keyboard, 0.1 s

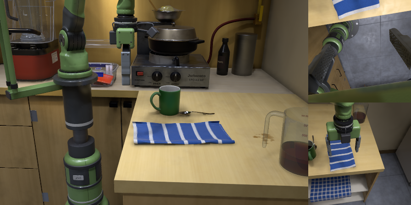R -78 220 823, -1 100 0, 6 0 -100, 104. Camera 1234, 0 35 94, 100 -1 0

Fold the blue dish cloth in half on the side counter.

esc
